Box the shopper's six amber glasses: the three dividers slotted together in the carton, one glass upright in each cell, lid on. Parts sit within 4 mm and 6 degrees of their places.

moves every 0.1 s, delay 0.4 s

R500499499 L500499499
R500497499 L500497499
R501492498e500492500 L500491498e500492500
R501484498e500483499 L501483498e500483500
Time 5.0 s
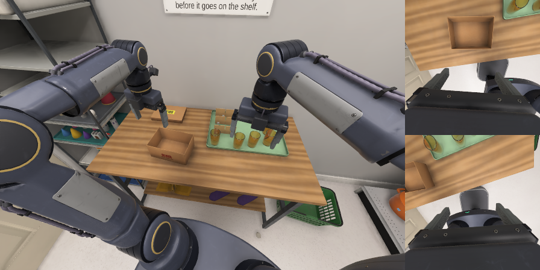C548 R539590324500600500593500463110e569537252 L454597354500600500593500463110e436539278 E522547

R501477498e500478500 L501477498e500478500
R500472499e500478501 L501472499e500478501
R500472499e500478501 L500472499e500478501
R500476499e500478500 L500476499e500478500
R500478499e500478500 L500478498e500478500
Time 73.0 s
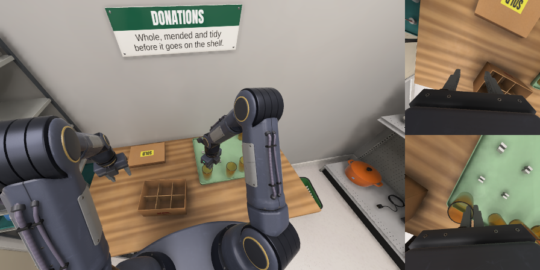C548 R512684356499600498567502574005e535558323 L405659331500600500587500549057e438548284 E485547

L465497511500492500500
L473497509500494500500
L480498506501495500500
L487498503
L494499501
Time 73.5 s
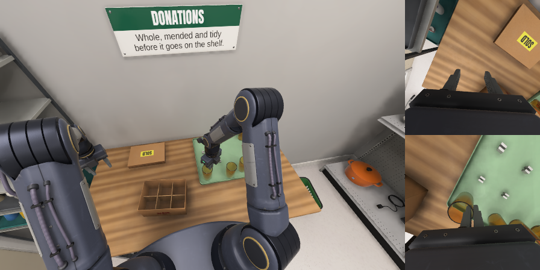C548 R513684356499600498567502574005e535558323 L380658339500600500576500565057e428556292 E485547

hold
hold
hold
hold
hold
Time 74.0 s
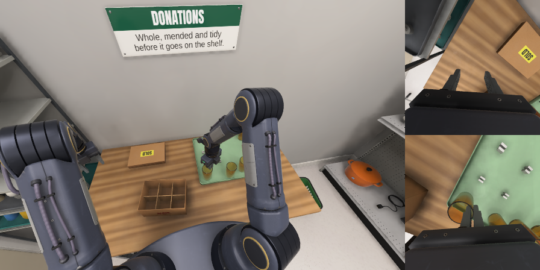C548 R513684356499600498567502574005e535558323 L375658341500600500574500567057e424559294 E485547

L501498499
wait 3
R501488499
R501474499
R501459499 L501499499
R499451498
R492448494
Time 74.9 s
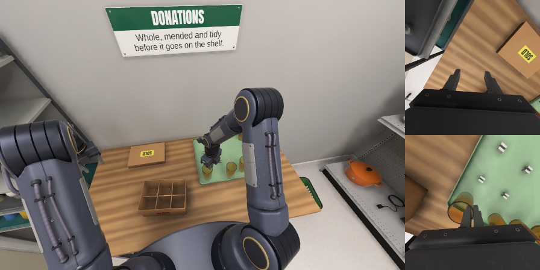C548 R513683356499600498567502574005e536557322 L375657341500600500574500567057e425559293 E485547

R483450489
R471464481
R461479475
R454492471
R453499470
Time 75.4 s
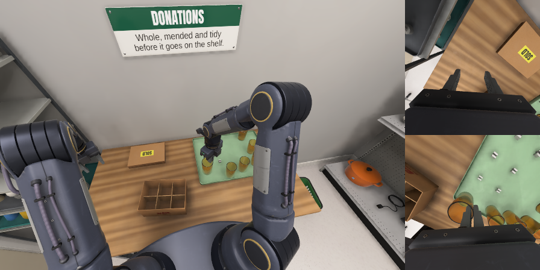C548 R510662355499600498567502574005e542546308 L375657341500600500574500567057e424559294 E485547

R453502470
R452502469
R453502470
R454502470
R454502470
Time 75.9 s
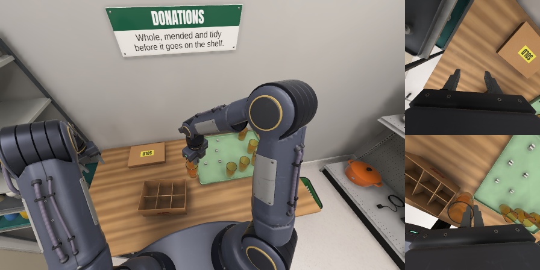C548 R489654341499600498567502574005e532544303 L375657341500600500574500567057e425559294 E485547

R453502470
R457502472
R462502474
R467501478
R474500483
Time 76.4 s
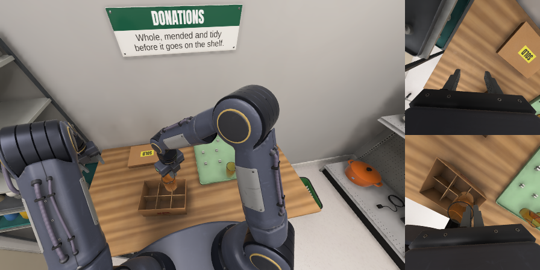C548 R464656326499600498567502574005e516547299 L375657341500600501574500567057e425559294 E485547

R480500487
R487500490
R494499494
hold
hold
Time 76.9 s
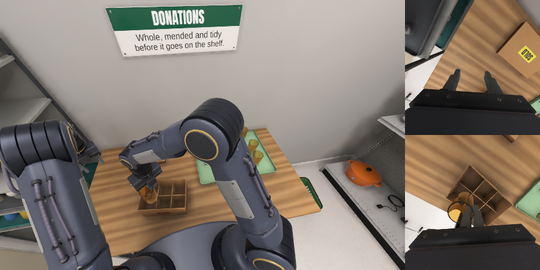C548 R446657315499600498568502574005e505550295 L376657341500600501574499567057e425559294 E485547

hold
hold
hold
hold
hold
hold
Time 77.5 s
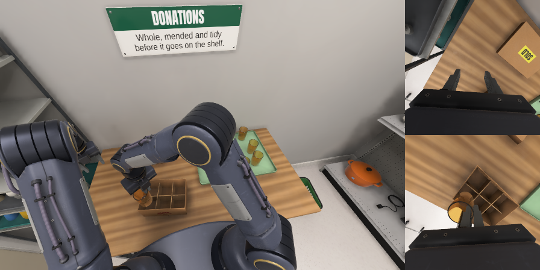C548 R444657313499600498567502574005e504551294 L376657341500600501574499567057e425559294 E485547

hold
R502499500
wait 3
R501510499
R501521499
R502530500
R502532500
R502535500
R501534499
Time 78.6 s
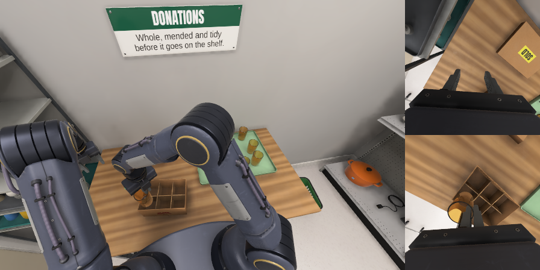C548 R444662313499600498567502574005e501552295 L376657341500600501574499567057e425559294 E485547

R501528499
R501522499
R501515500
R502511500
R501506500
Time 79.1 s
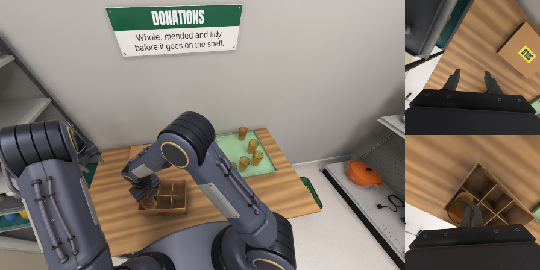C548 R444679313499600498567502574005e493561298 L376657341500600501574499567057e425559294 E485547

R501502499500500500521
hold
hold
hold
hold
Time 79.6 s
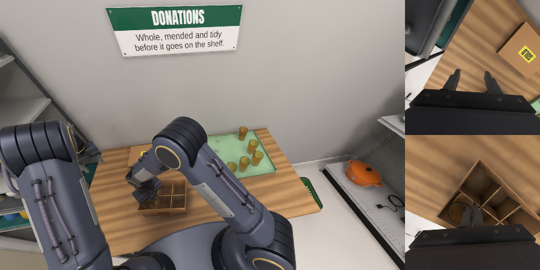C548 R444684313499600498567502574005e491564300 L376657341500600501574499567057e425559294 E485547

hold
hold
hold
R501488500
R502475500
R506464501500501501500
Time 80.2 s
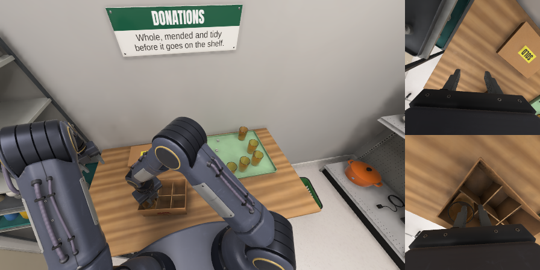C548 R444684313499600498567502574026e491564300 L376657341500600501574499567057e425559294 E485547

R513461503500503500500
R528470509500508500500
R541485515500512500500
R550496519500514500500
R551501519500514500500e524489503
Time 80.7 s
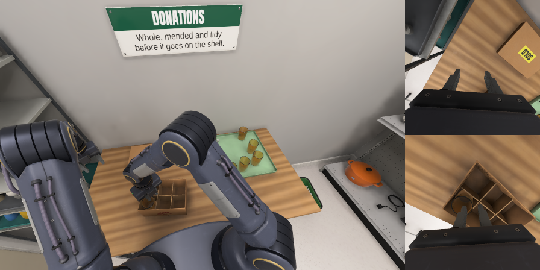C548 R446671314499600498569502572026e499556298 L376657341500600501574499567057e425559294 E485547

R553503519500515500500e524490504
R551503518500515500500e524492507
R552503519500515499500e525494509
R552503519501514499500
R552503519501514500500
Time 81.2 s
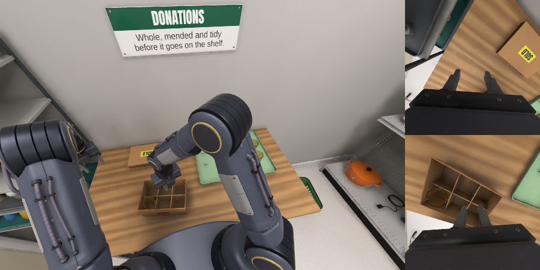C548 R473669325498600499586503552026e513548299 L376657341500600501574499567057e425559294 E485547

R553503519500515500500
R552503519500515500500
R552503520500515499500
R552503520500514499500
R551503519500514500500
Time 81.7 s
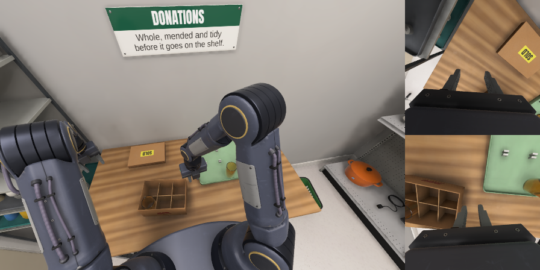C548 R499671335498600499596502527026e527545303 L375657341500600501574499567057e425559294 E485547

R552503519501515500500
R551503518501515500500
R548502518500514499500
R543502516500512500500
R536502513500510500500
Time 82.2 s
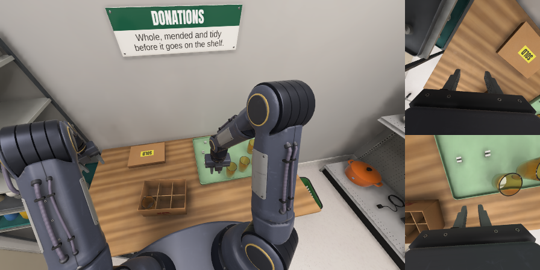C548 R523672344498600500600502504026e540546308 L375657341500600501574500567057e425559294 E485547

R531501510500508500500
R522501508501506499500
R515501505501505499500
R508500502
hold
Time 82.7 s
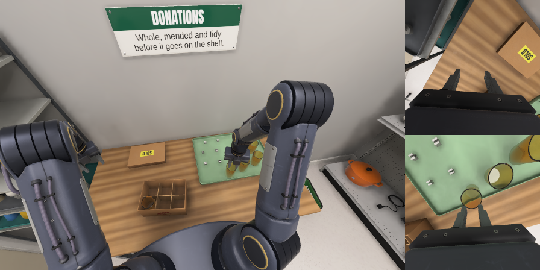C548 R544674352498600500599502483026e550548311 L375657341500600501574500567057e424559294 E485547

hold
hold
hold
hold
hold
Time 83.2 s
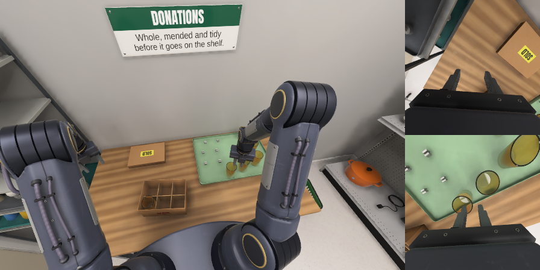C548 R548674354499600501598502479026e551548312 L375657341500600501574500567057e424559294 E485547

R499500499
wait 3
R500507499
R499514499
R499518499
R500518499
R500515499
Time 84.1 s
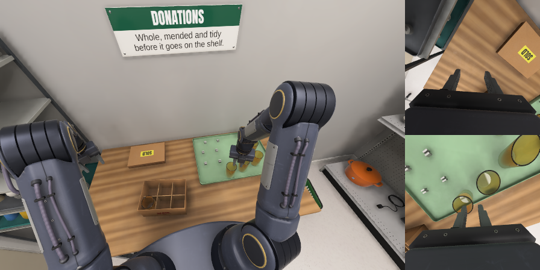C548 R548674354499600501598502479026e551549313 L375657341500600501574500567057e424559294 E485547

R500511499
R500506499
hold
R500499499
R500499499500500501474
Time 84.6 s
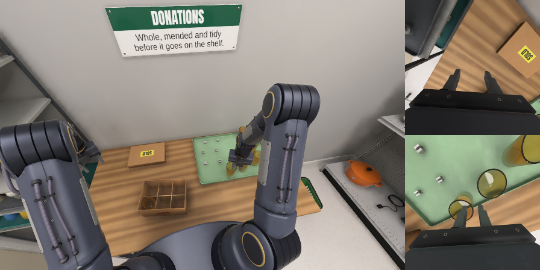C548 R548683354499600501598502479026e550554319 L375657341500600501574500567057e424559294 E485547

hold
R500499499500500500500
hold
hold
hold
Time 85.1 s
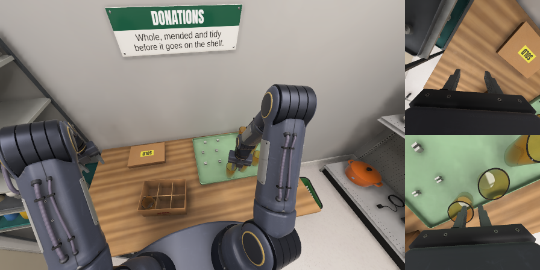C548 R548684354498600501598502479018e550554320 L375657341500600501574500567057e424559294 E485547

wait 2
R501487499
R501473499
R500458499 L500499499500499500500
R497449499
R489446497500502500500
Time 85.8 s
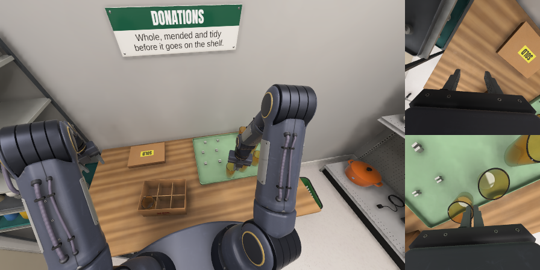C548 R547684354498600501598502479005e550553318 L375657341500600500574500567057e424559294 E485547

R479451493500503500500
R464466488500505500500
R453480484500507500500
R446493482500508500500
R446499482500508501500
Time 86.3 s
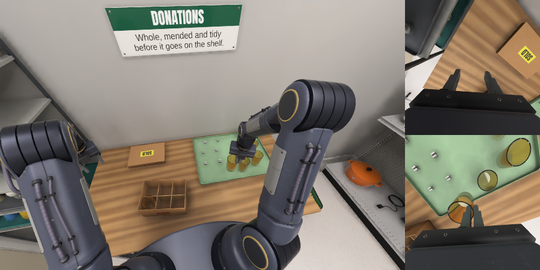C548 R545661353498600501597502477005e553542300 L375657341500600500574500568057e424559294 E485547

R445502482500508501500
R444502482500508501500
R445501482500507500500
R446501482500508500500
R445501482500508501500
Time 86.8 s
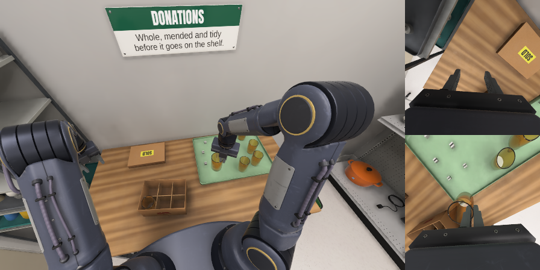C548 R517654344499600501593502464005e543539294 L375657341500600500574500568057e425559294 E485547

R445501482500508501500
R446502483500508501500
R446502483500508501500e460510490
R447501483500508501500e461511488
R446501482500508501500e463513488
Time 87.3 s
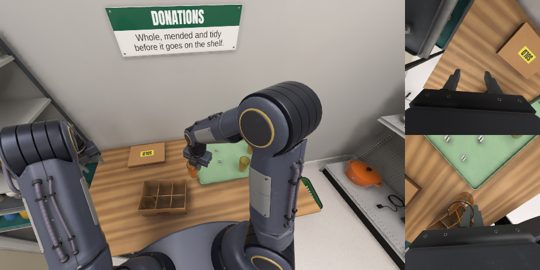C548 R488655335499600501587502451005e525541292 L375657341500600500573500568057e425559294 E485547

R448501483500507501500e467514490
R454501485500506500500e471514491
R461500487500506500500
R468500489501505501500
R476500492501504501500 L502499499
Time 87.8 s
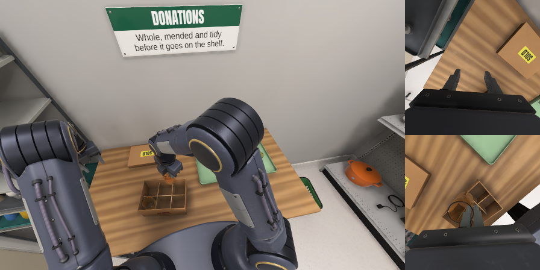C548 R460656327499600501579502439005e505547286 L376657341500600500574500568057e425559294 E485547

R484500494
R493500497
R499499499500500501500
hold
hold
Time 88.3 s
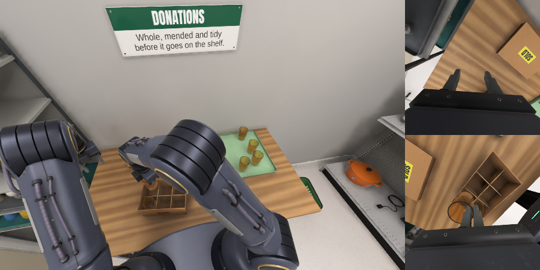C548 R444657322499600502574502433005e496552282 L376657341500600500574500568057e425559294 E485547

hold
hold
hold
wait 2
R502498500
hold
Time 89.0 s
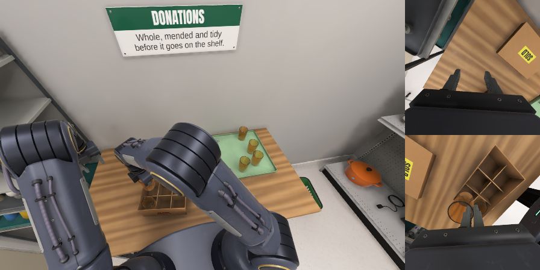C548 R443657322499600502574502433005e495552282 L376657341500600500574500568057e425559294 E485547

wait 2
R501510499
R501521499
R501530499
R501533499
R501535499
R501533499
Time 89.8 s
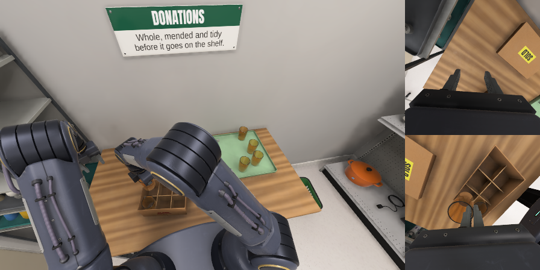C548 R443660322499600502574502433005e494554283 L376657341500600500574500568057e425559294 E485547

R501529500
R501523499
R501516499
R501512499
hold
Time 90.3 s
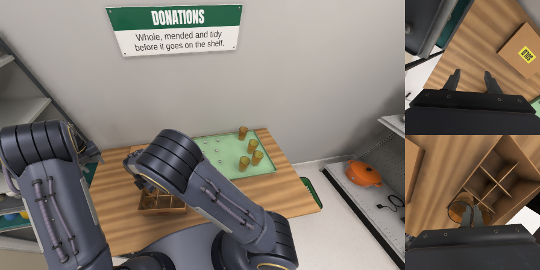C548 R443677322499600502574502433005e486562287 L376657341500600500574500568057e425559294 E485547

R501501500500500500521
R501500500
hold
hold
hold
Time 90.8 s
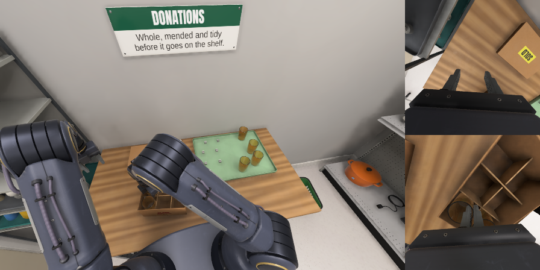C548 R443684322499600502574502433005e484565289 L376657341500600500574500568057e425559294 E485547

hold
hold
hold
R501487499
R502474500
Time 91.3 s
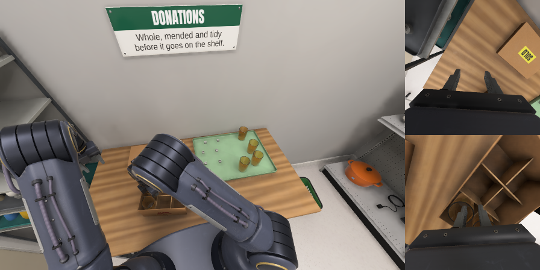C548 R443684322499600502574502433026e484565289 L376657341500600500574500568057e425559294 E485547

R508462502500499500500
R516461504500497500500
R531470511500494500500
R545486516500491499500
R554498520500490499500
R555502520500489499500
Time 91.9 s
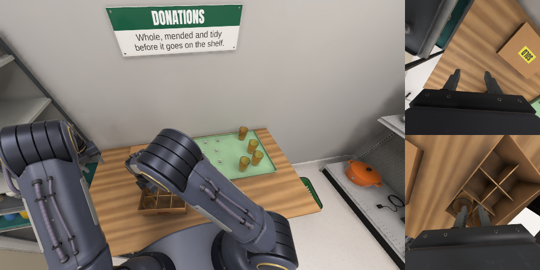C548 R446671323498600502576502434026e491557287 L376657341500600500573500568057e425559294 E485547

R554503520500489499500
R555503520500489499500
R556503520499489499500
R556503519499489499500
R555503520500489499500
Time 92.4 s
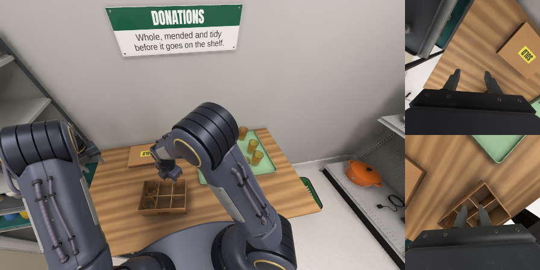C548 R471668333499600501586501449026e507549295 L376657341500600500574500568057e425559294 E485547

R555503520500489499500
R555502520500490499500
R556503520500490499500
R556503520500489499500
R555503520500489499500
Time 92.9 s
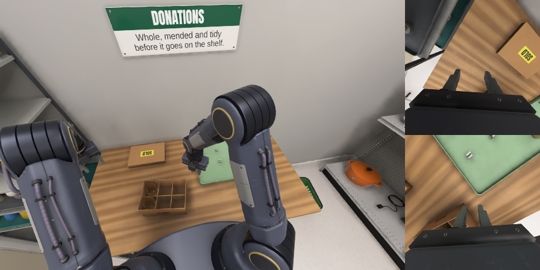C548 R502671344500600500595500469026e524547305 L376657341500600500574500568057e425559294 E485547

R555503520500489499500
R554503520500489499500
R550502518500490499500
R547502517500490499500
R540502515500492499500
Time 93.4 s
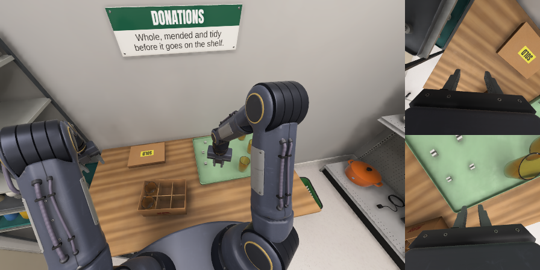C548 R528672354501600500599499486026e542548312 L376657341500600500574500568057e425559294 E485547

R533502512500493500500
R524501508500495500500
R518500505501497500500
R509499503
R503500500500499499500
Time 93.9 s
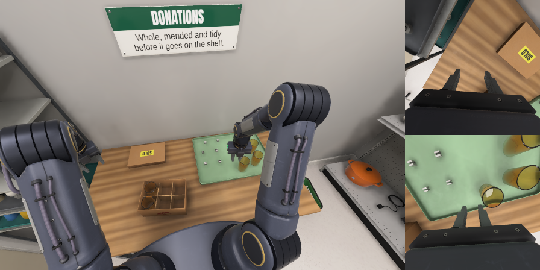C548 R550674363502600500600498502026e554552316 L375657341500600500574500568057e425559294 E485547

hold
hold
R500499499
hold
hold
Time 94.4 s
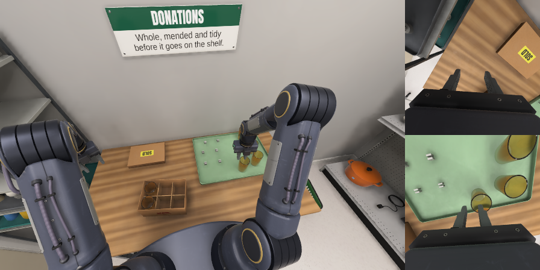C548 R555674364503600500600497505026e557553317 L375657341500600500573500568057e425559294 E485547

hold
hold
R499499499
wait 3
R500507499
R500515499
R500519499
R500518499
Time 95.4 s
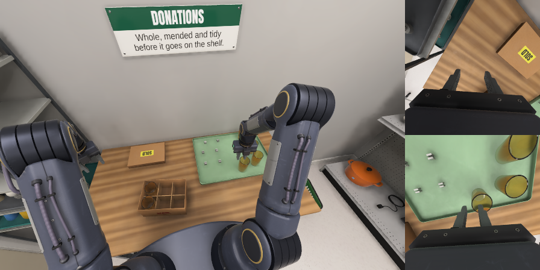C548 R554674364503600500600497505026e556553317 L375657341500600500574500568057e425559294 E485547

R501515499
R501511500
hold
R500501499
R500499499
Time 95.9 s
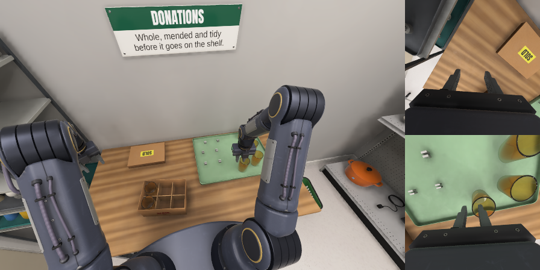C548 R554682364503600500600497505026e555557322 L375657341500600500574500568057e425559294 E485547

R500499499500500500474
hold
hold
hold
hold
hold
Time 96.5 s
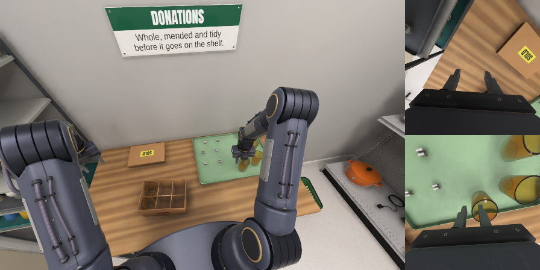C548 R554684364503600500600497505026e555558323 L375657341500600500573500568057e425559294 E485547

hold
hold
R500487499
R500473499
R500457499
R498448497
